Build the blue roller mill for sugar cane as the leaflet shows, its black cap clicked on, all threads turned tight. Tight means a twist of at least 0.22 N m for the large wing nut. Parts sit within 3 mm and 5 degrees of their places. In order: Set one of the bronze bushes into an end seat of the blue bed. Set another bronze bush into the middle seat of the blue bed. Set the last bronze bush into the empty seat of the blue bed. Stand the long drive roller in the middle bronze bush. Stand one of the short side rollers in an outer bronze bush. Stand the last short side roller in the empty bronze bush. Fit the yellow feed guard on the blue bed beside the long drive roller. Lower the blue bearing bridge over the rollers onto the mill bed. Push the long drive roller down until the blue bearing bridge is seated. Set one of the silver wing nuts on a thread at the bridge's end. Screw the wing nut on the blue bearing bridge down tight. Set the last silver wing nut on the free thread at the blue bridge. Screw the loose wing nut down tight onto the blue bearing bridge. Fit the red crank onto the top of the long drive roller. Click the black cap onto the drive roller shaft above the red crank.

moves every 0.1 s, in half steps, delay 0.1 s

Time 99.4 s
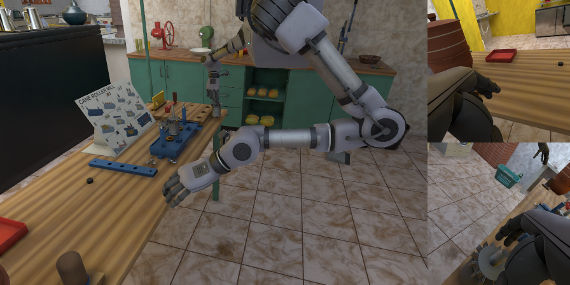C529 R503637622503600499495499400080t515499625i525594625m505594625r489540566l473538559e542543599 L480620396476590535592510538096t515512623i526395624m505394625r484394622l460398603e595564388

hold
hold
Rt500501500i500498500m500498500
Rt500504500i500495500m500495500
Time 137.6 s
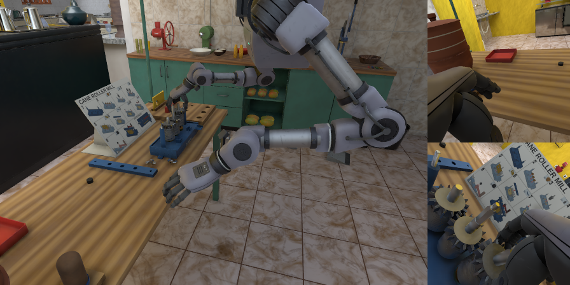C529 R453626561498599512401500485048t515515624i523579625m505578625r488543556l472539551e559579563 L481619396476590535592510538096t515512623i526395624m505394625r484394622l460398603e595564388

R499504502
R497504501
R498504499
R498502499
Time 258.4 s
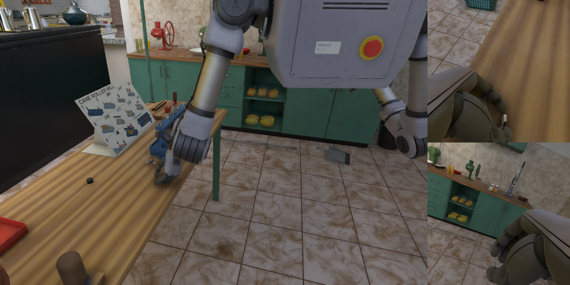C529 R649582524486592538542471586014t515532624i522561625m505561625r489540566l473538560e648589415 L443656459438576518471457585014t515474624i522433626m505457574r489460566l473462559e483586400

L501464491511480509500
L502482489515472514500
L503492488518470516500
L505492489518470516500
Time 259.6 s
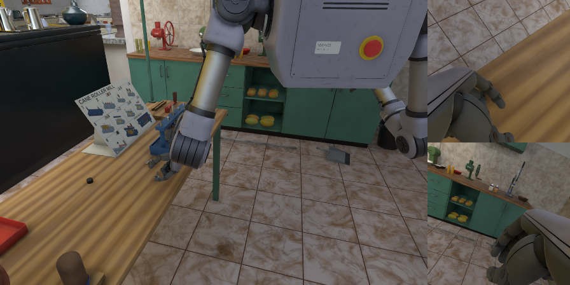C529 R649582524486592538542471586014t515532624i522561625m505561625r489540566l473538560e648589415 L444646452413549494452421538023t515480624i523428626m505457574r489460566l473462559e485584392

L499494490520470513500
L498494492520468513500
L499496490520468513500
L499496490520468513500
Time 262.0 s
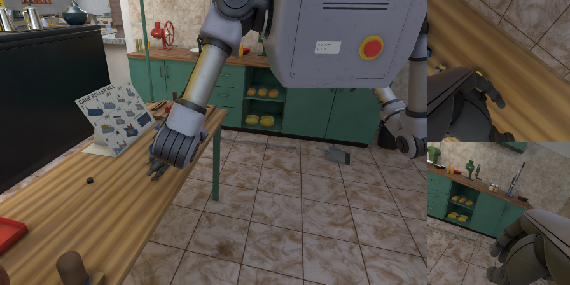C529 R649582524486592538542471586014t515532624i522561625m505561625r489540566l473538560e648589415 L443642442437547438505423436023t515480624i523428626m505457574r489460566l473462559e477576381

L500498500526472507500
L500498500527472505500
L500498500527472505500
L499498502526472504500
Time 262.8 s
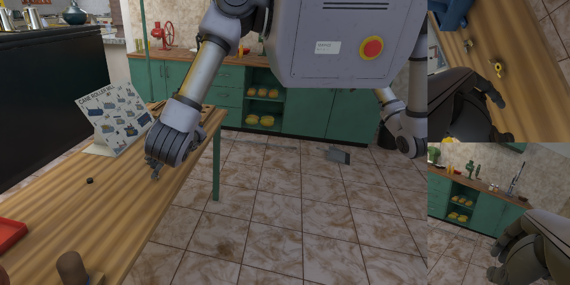C529 R649582524486592538542471586014t515532624i522561625m505561625r489540566l473538560e648589415 L443642443460568439543455422023t515480624i523428626m505457574r489460566l473462559e474571376

L501500503528472501500
L500500504528472501500
L500502504526472500500
L500502504527472498500
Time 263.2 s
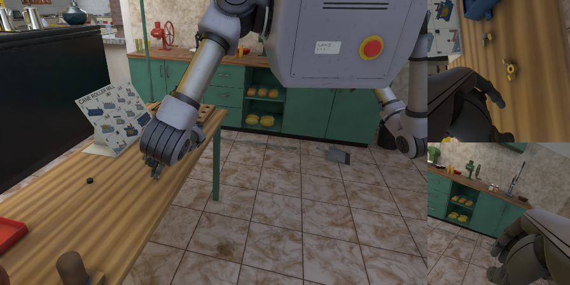C529 R649582524486592538542471586014t515532624i522561625m505561625r489540566l473538560e648589415 L444642444469578445557469424023t515480624i523428626m505457574r489460566l473462559e472569374

L498502506529472499500
L497502505529472499500
L500504504527472498500
L500504504527472498500
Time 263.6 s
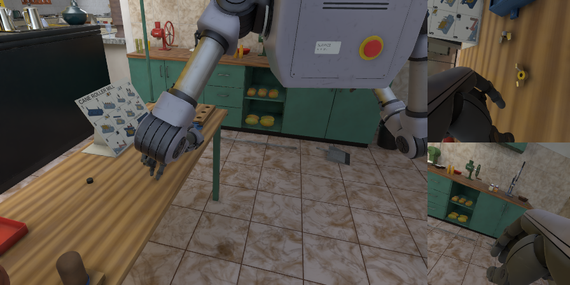C529 R649582524486592538542471586014t515532624i522561625m505561625r489540566l473538560e648589415 L444643445480588457572483433023t515480624i523428626m505457574r489460566l473462559e470566373

L500504504529472499500
L500502504529474499500
L500502504528474497500
L500502504528472497500
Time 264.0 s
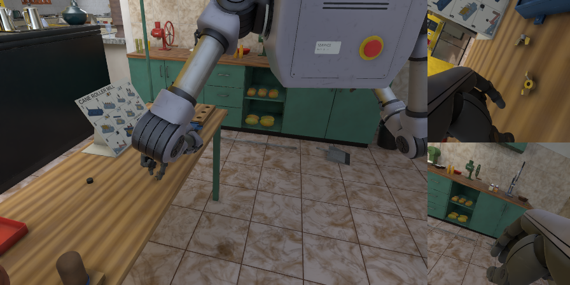C529 R649582524486592538542471586014t515532624i522561625m505561625r489540566l473538560e648589415 L444644447488595473584495446023t515480624i523428626m505457574r489460566l473462559e470564370

L500504504527472495500
L500504504528472494500
L498502503528474494500
L498502503528474494500
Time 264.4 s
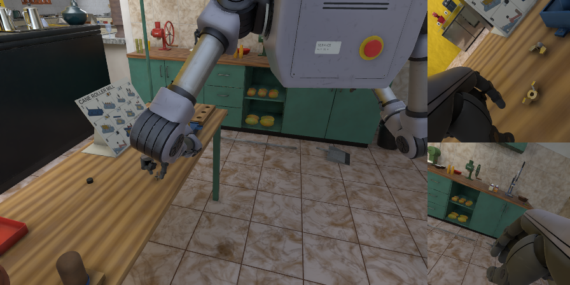C529 R649582524486592538542471586014t515532624i522561625m505561625r489540566l473538560e648589415 L444645449495599491593501464023t515480624i523428626m505457574r489460566l473462559e469563369

L499504502528474494500
L498504503529474492500
L498504503529472492500
L498504503527472491500
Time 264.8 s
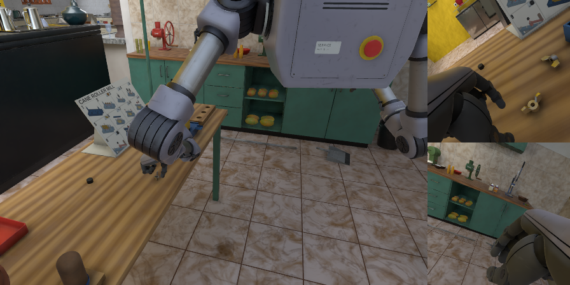C529 R649582524486592538542471586014t515532624i522561625m505561625r489540566l473538560e648589415 L444646450500599513599502485023t515480624i523428626m505457574r489460566l473462559e470561367

L501504503527474491500
L499504502527474491500
L499504502527474491500
L501504503526476493500
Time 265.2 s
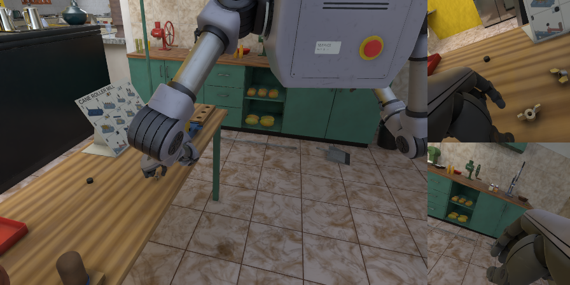C529 R649582524486592538542471586014t515532624i522561625m505561625r489540566l473538560e648589415 L444647451502595530600497502023t515480624i523428626m505457574r489460566l473462559e471561366

L501504503520480494500
L502502501517486496500
L499500502508492498500
L500500500503498499500
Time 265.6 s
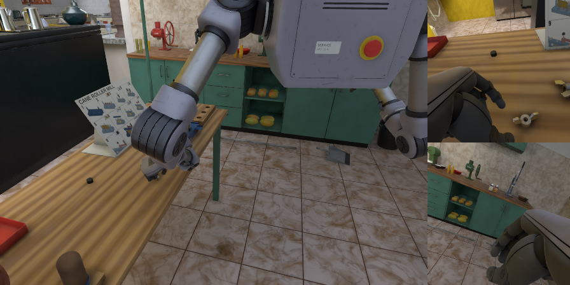C529 R649582524486592538542471586014t515532624i522561625m505561625r489540566l473538560e648589415 L444647452500590544599493514023t515480624i523428626m505457574r489460566l473462559e472561365

hold
hold
L494516520500494500500
L487532539500488500500
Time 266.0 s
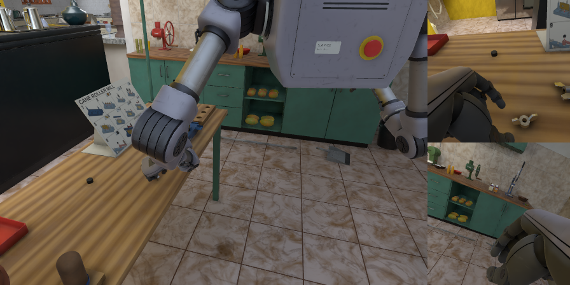C529 R649582523486592538542471586014t515532624i522561625m505561625r489540566l473538560e648589415 L444647452500590544599493514023t515480624i523428626m505457574r489460566l473462559e473563366

L488542549500486500500
L490540539500488500500
L494540520
L496536510
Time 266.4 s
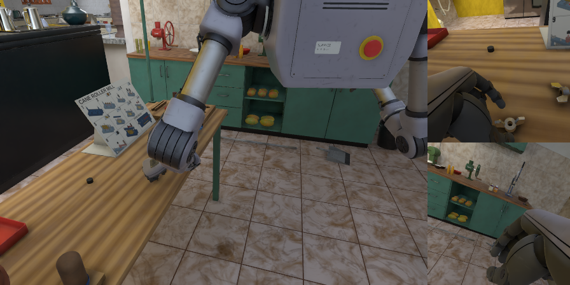C529 R649582524486592538542471586014t515532624i522561625m505561625r489540566l473538560e648589415 L441656461497590544597492523023t515480624i523428626m505457574r489460566l473462559e478573375

L499522502
L500508500
hold
Lt501497500i500503500
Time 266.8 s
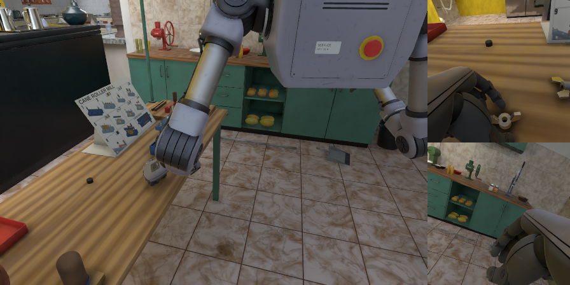C529 R649582524486592538542471586014t515532624i522561625m505561625r489540566l473538560e648589415 L441659462496590544597492523023t515480624i523428626m505457574r489460566l473462559e480575377

Lt500494500i499506500
hold
Lt500495500i500506500
Lt500495500i499506500
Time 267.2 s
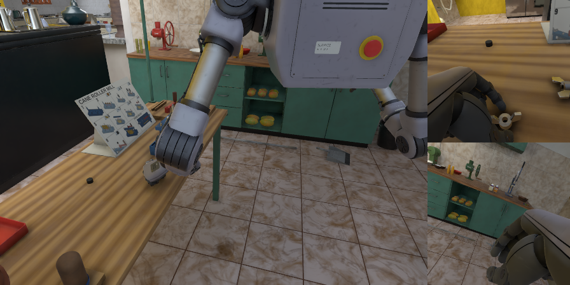C529 R649582524486592538542471586014t515532624i522561625m505561625r489540566l473538560e648589415 L441659462496590544597492523014t515474624i522434626m505457574r489460566l473462559e480575377

Li499506500
Lt500496500i499507500
Lt500496500i499507500
Lt500499500i500503499
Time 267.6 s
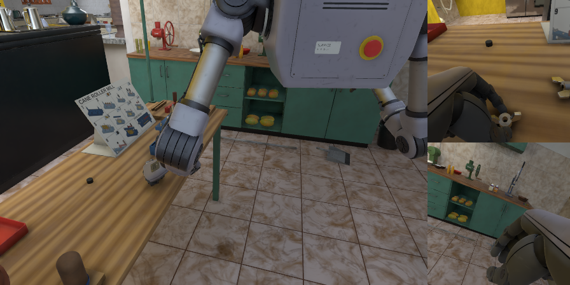C529 R649582524486592538542471586014t515532624i522561625m505561625r489540566l473538560e648589415 L441659462496590544597492523008t515471625i522439626m505457574r489460566l473462559e480575377

Lt501493498i499508497m500500499r500499499l500500499
Lt502486495i499513494m500500497r500500497l500500497
Lt501490497i499510496
Lt501492498i499507497m500500497r500500497
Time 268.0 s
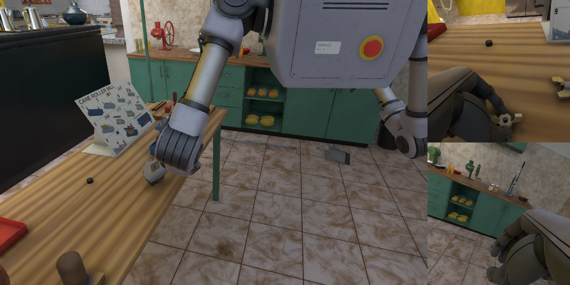C529 R649582524486592538542471586014t515532624i522561625m505561625r489540566l473538560e648589415 L441659462497590544597492523006t514470624i521441626m505456572r489460564l473462558e480575377

Lm500500497r500500497l500500498
Lm500500497l500500498
Lm500500497r500500497l500500498
Lm500500497r500499497l500500498
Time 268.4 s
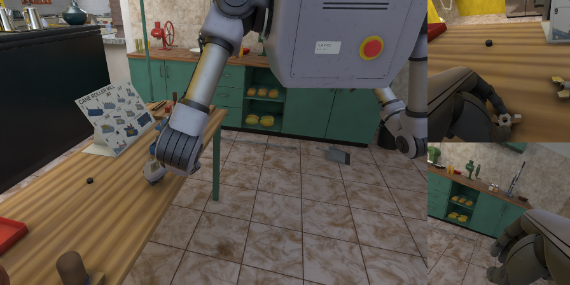C529 R649582524486592538542471586014t515532624i522561625m505561625r489540566l473538560e648589415 L441659462497590544597492523006t514470624i522440625m505456569r489460561l473462555e480575377

hold
Lt502493498m500500497r500499498l500499498
hold
hold
Lm500499499r500499499l500499499
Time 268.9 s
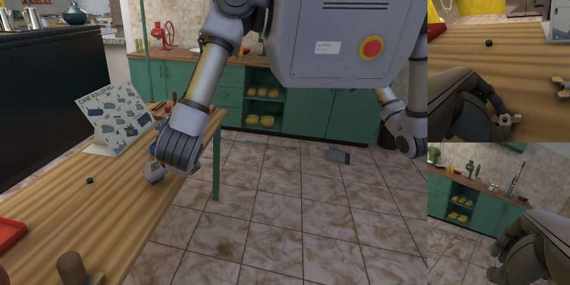C529 R649582524486592538542471586014t515532624i522561625m505561625r489540566l473538560e648589415 L441659462497590544597492523006t514470624i522441625m505456565r488459557l473461552e480575377

hold
hold
L497474505
L494448513
L487432532
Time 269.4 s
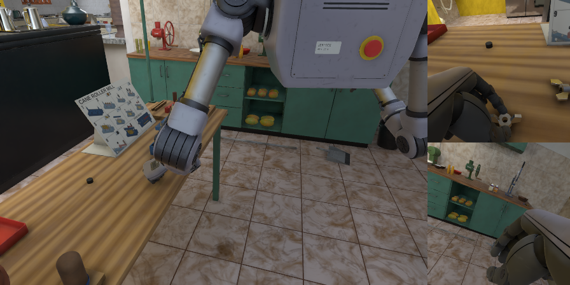C529 R649582523486592538542471586014t515532624i522561625m505561625r489540566l473538560e648589415 L440653463497590544597492523007t514470624i522441625m505455564r488458557l472461552e477573376

L484424551500502500500
L485420564500508500500
L489418569500514500500
L493422571500518500500
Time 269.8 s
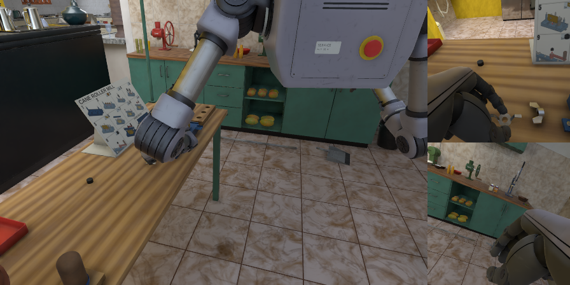C529 R649582523486592538542471586014t515532624i522561625m505561625r489540566l473538560e648589415 L438636477500590544598492517007t514470624i522441625m505455564r488458557l472461552e465568380

L496424578500522500500
L496432581500520500500
L496436585500518500500
L498444582500514500500
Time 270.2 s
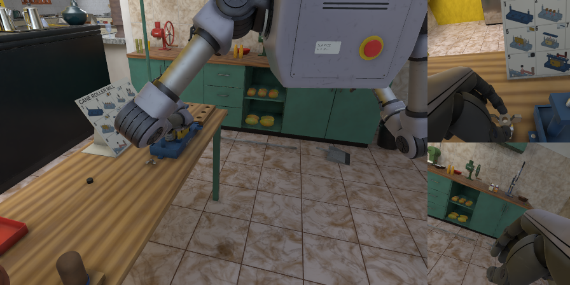C529 R649582524486592538542471586014t515532624i522561625m505561625r489540566l473538560e648589415 L437624491505590544600492505007t514470624i522441625m505455564r488458557l472461552e454565390

L497450579502512501500
L498462563502510501500
L499474542499506502500
L499486521499504502500
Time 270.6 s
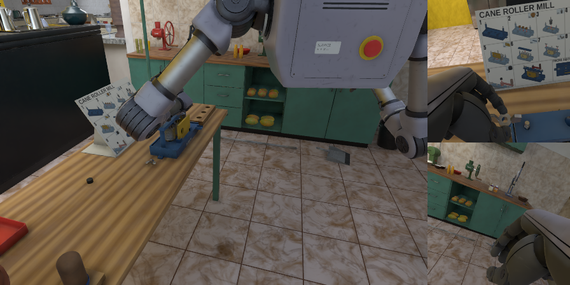C529 R649582524486592538542471586014t515532624i522561625m505561625r489540566l473538560e648589415 L437615504508590543600492497007t514470624i522441625m505455564r488458557l472461552e453568401

hold
L500500500
hold
hold
